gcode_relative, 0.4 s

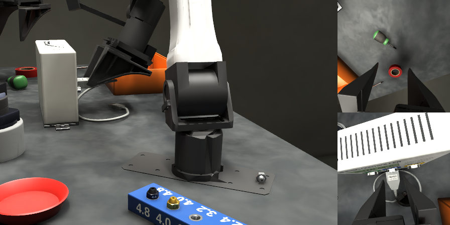R 253 -18 66, -36 32 -88, 75 66 -6, 48. L 396 295 119, 3 0 -100, 0 100 0, 75. Camera -448 -447 234, 90 34 -28, 36 -93 2

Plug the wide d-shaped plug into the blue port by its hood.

T1 G91 G1 X5.6 Y-6.6 Z7.1 A-0.3 B0.0 C0.0 S51.1
